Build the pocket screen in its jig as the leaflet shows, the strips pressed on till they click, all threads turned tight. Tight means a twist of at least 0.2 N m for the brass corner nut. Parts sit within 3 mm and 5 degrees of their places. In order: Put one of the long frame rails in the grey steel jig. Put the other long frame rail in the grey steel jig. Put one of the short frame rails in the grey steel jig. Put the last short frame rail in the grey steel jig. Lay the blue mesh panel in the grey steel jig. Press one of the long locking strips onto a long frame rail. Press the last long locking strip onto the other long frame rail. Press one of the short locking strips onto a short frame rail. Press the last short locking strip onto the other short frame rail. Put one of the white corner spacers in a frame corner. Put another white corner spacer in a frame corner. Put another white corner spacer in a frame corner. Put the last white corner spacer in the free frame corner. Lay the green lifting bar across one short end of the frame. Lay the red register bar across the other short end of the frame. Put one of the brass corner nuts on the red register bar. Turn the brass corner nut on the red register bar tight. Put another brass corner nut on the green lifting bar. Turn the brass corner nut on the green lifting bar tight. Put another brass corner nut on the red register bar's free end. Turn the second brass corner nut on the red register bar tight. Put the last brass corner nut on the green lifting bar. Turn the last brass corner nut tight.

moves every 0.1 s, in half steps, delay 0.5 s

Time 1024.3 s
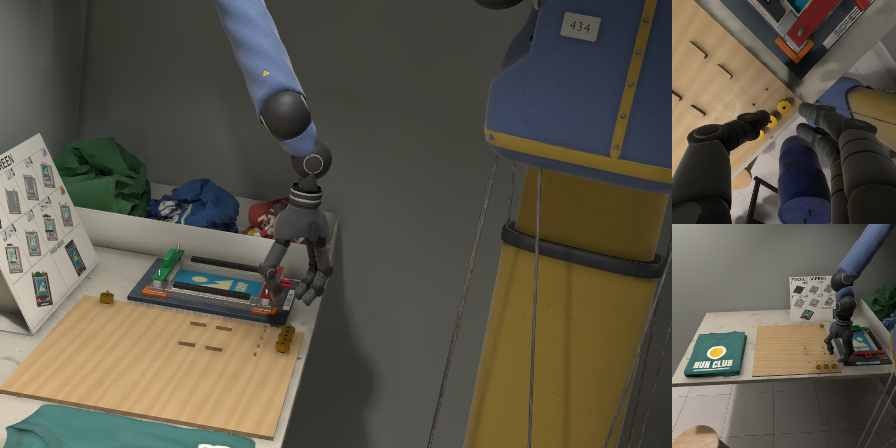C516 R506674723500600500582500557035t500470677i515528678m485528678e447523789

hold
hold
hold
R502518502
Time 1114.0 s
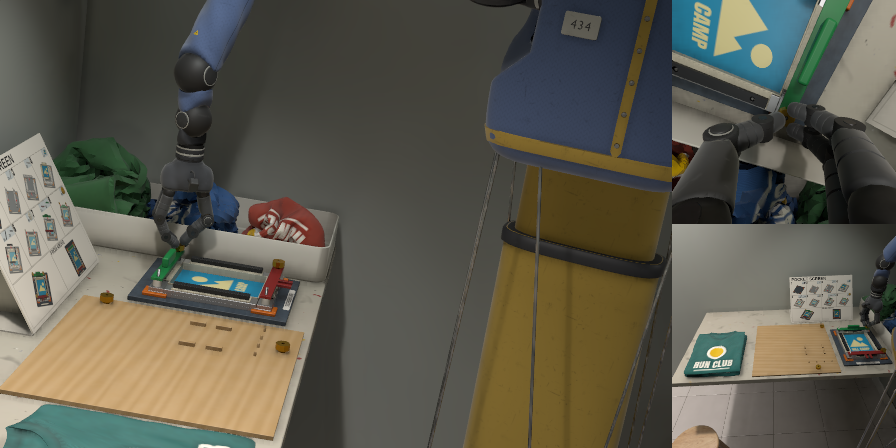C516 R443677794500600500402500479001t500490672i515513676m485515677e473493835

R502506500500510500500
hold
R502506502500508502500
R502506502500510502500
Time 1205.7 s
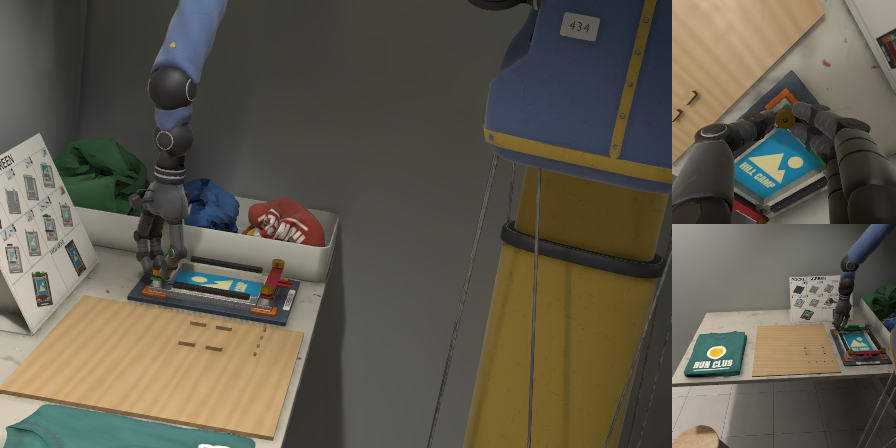C516 R439678751500600500423500564018t500479676i515519678m485519678e454499808

R502496500500560500500i500491497
R500496500500590500500t500514495i500489496m500490497
R500496500500600500500t500516493i500487495m500488496e500508502
R500496500500600500500t500519492i500485494m500486495
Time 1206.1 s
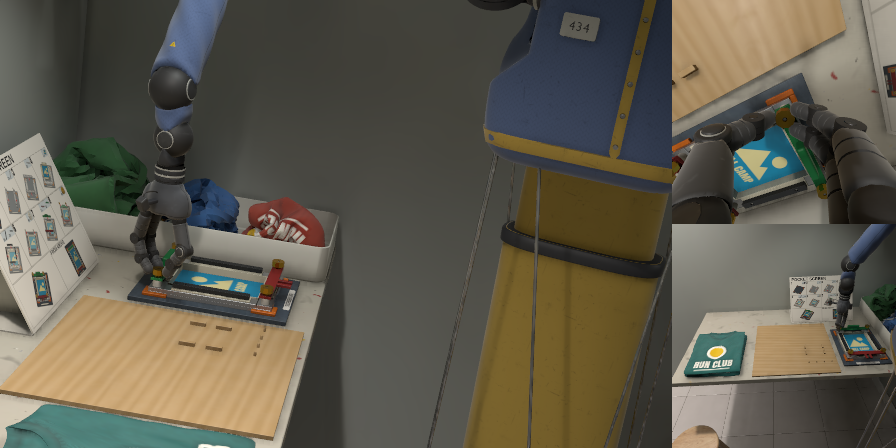C516 R439678751500600500417500556015t500479676i515517678m485517677e454499808

R500496500500602500500t500522490i500483493m500485494
R500496500500602502500t500523489i500482492m500484493e502510506
R500496500500602502500
R498496502500602500500
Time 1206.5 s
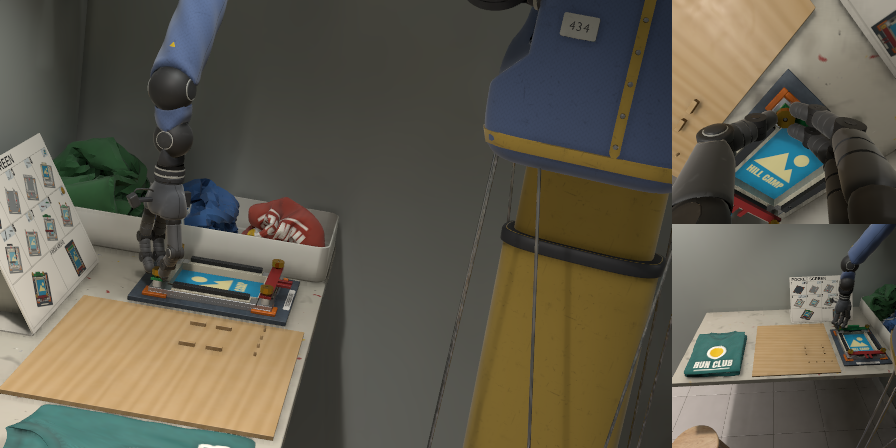C516 R439678751500600500459500591013t500480676i515516677m485515677e455499808

R498496502500602500500
R500496502500600500500
R500496504500600500500
R500496504500602500500e500508502
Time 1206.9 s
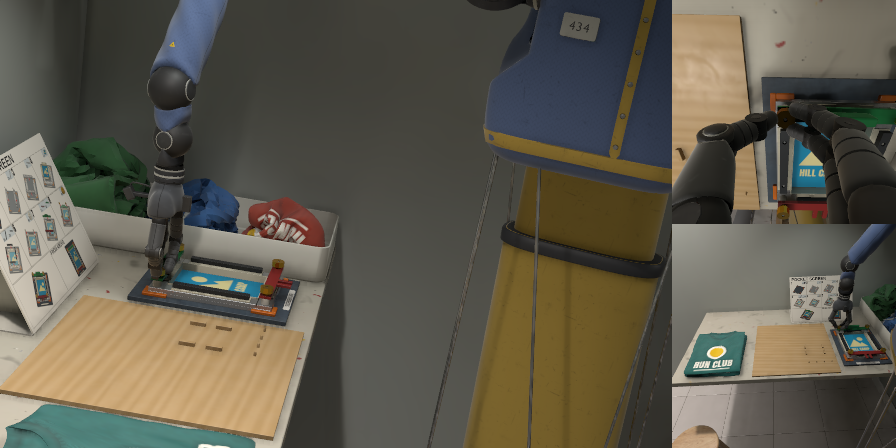C516 R439678751500600500530500595012t500481675i515516677m485515677e455501810

R500496504500602500500
R500496504500602500500
R502496504500602502500e502508506
R502496504500600502500
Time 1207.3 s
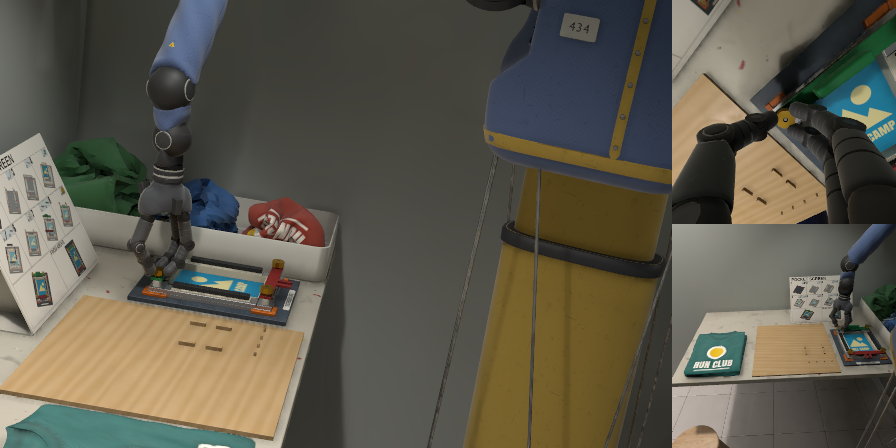C516 R438679751500600500586500551012t500481675i515516677m485515677e455501810

R502494504500602500500
R502494504500602500500
R502496504500602500500
R504494504500600500500e502506504
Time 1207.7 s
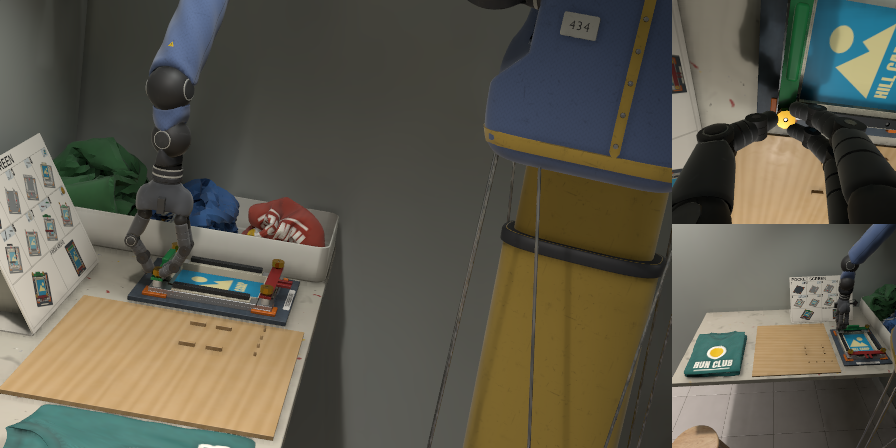C516 R438679751500600500598500480012t500481675i515516677m485515677e456502811

R504494504500600500500
R504494502500602500500
R504494502500602500500e500508502
R504494502500602500500
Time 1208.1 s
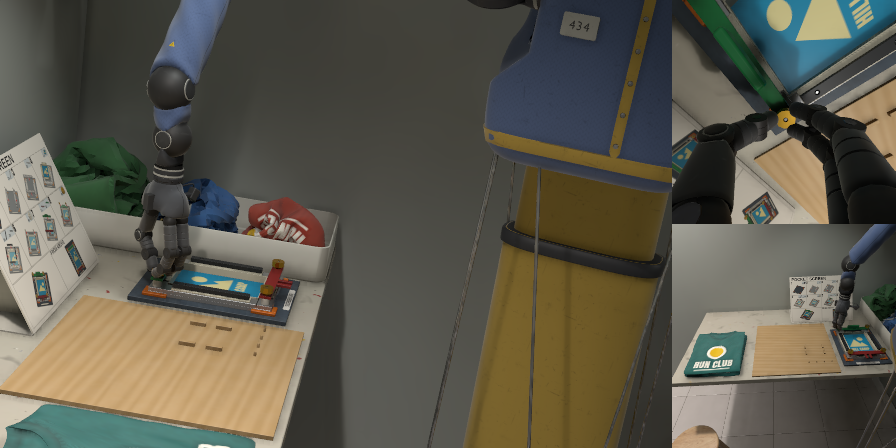C516 R438679752500600499560500420012t500481675i515516677m485515677e456502812

R504494500500602500500t500519492i500485494m500485494
R504496500500602500500t500521491i500483493m500483493e500512502
R504496500500602500500t500522490
R502494500500602500500
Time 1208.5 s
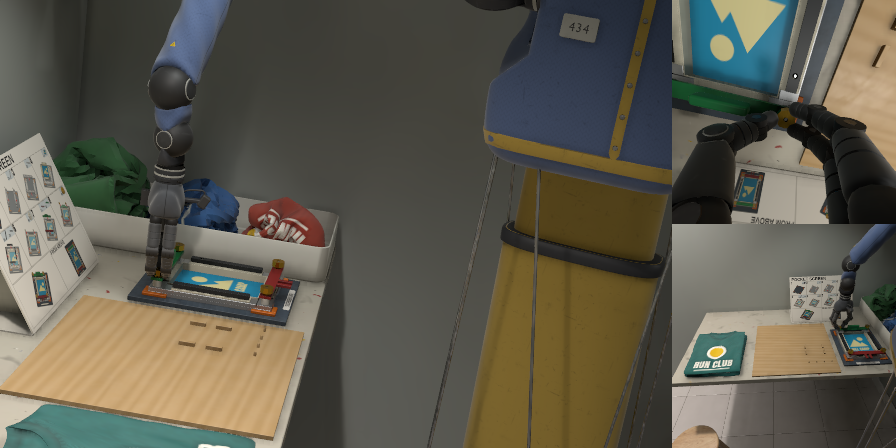C516 R439679752500600500492500400012t500481675i515516677m485515677e457503814

R502496500500602500500i500485493
R502496500500588500500
R502496502500468500500
Ri500488495m500478491
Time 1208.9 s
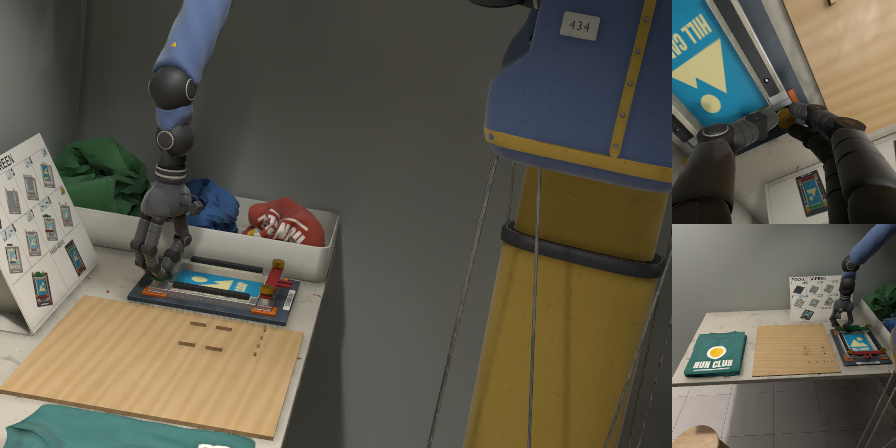C516 R439679752500600500428500431012t500481675i515514677m485516677e458504815

hold
hold
hold
R502496500t500512495i500492497m500489496
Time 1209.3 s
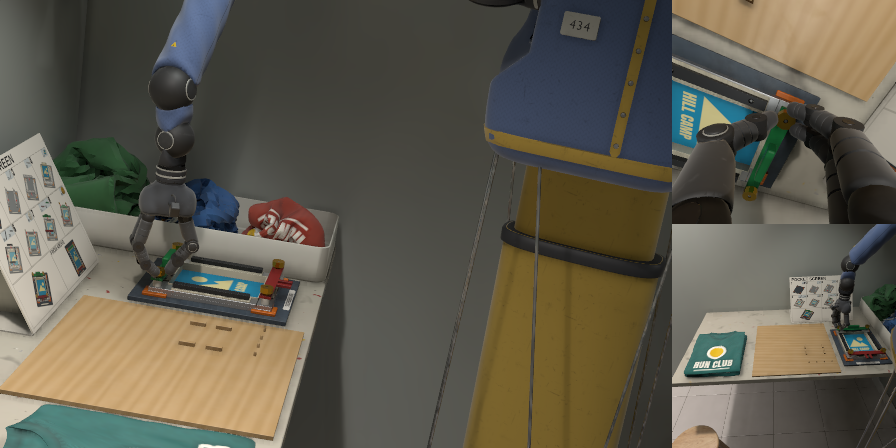C516 R440678751500600500405500468012t500481675i515512676m485519678e458504814

R502494500t500501500i500499500m500499500
Rt500499500i500501500m500501500e500506502
R502492502t500498500i500503500m500503500
R502478502t500497499i500504499m500503499
R504460500500498500500t500497500i500504500m500503500
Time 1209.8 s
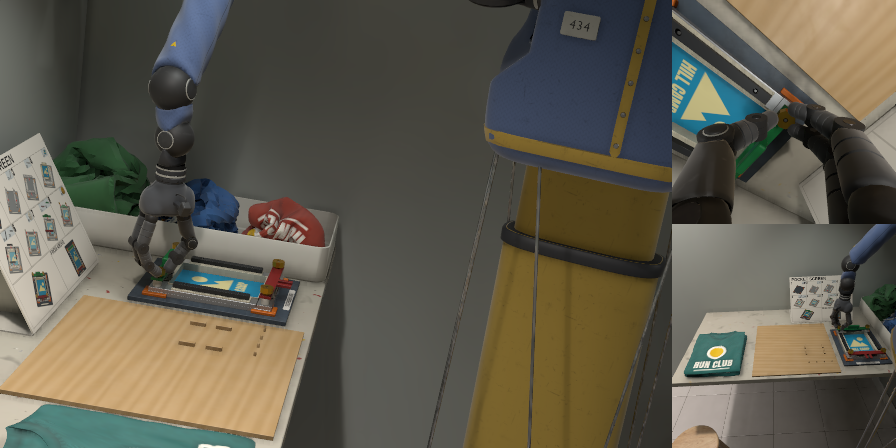C516 R439678752500600500414500448012t500481675i515514677m485516678e458504814

R511440485500494500500t500498500i500505500m500504500
R518430467500488500500t500497501i500507501m500506500
R527426446500480500500t500488501i500515501m500514500
R531426428500474500500t500483501i500519501m500518500
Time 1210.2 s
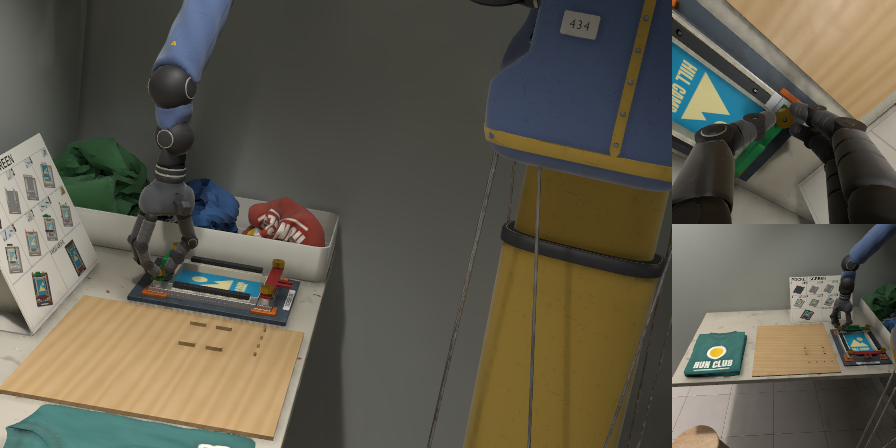C516 R439677752500600500414500448018t500478676i515517677m485519678e459503816

R535428420500472500500e491510489
R535436422502472500500e487516483
R531448430502474500500
R528458440500478498500t500498500
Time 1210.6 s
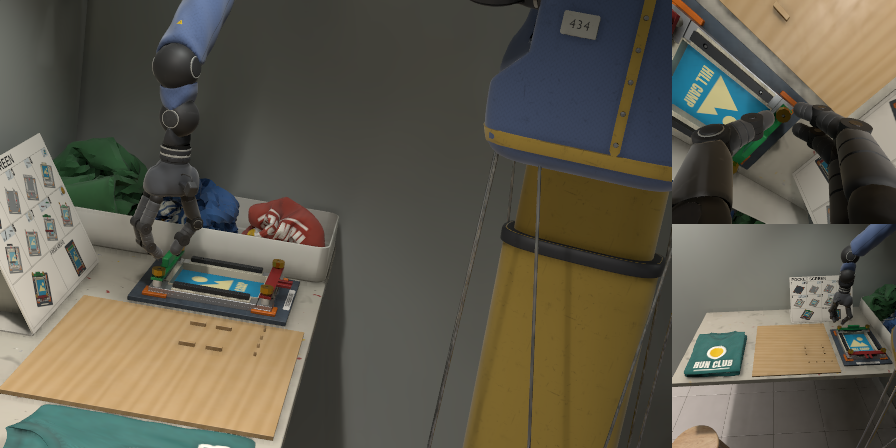C516 R442664746500600500419499441030t500473676i515525677m485526678e462500821

R523468456500484498500t500499500
R516476469500488500500
R509486483
hold
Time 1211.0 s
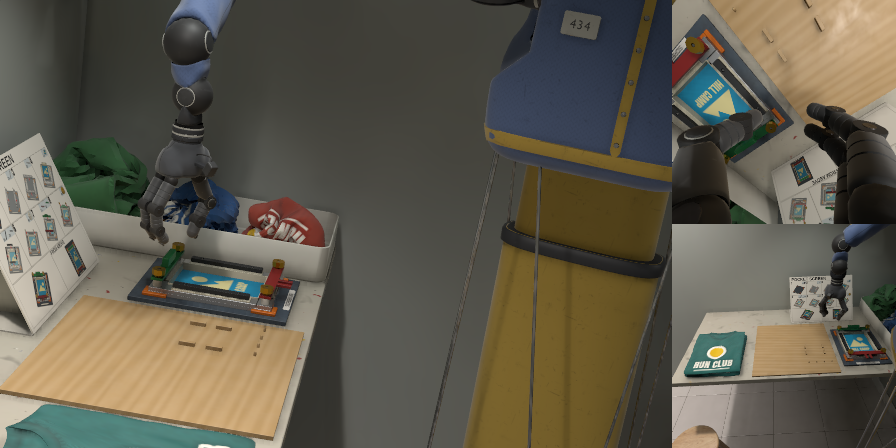C516 R448651730499600500432499427058t500459677i515540678m485540678e460502818

hold
hold
hold
hold
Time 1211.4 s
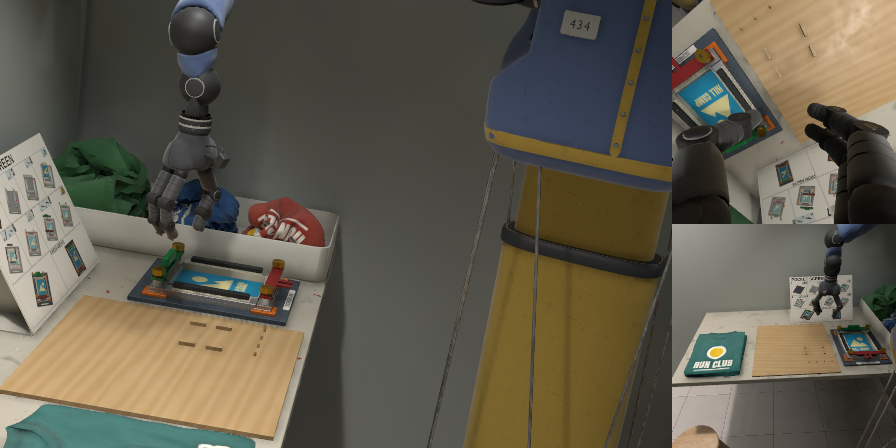C516 R451646723499600500439499421059t500458677i515540678m485540678e458503815

R504500500
hold
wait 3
R504496502
hold
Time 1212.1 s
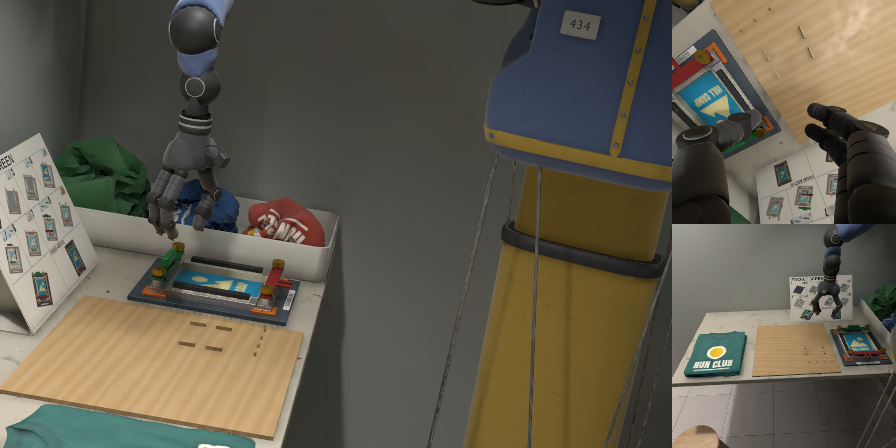C516 R451646723500600500439500421059t500458677i515540678m485540678e458503815

hold
hold
hold
hold
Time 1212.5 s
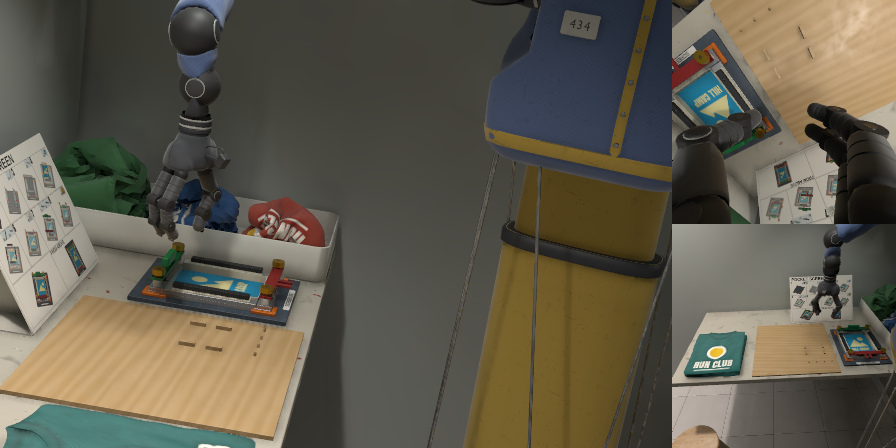C516 R451646723500600500439500421059t500458677i515540678m485540678e458503815

hold
hold
hold
hold
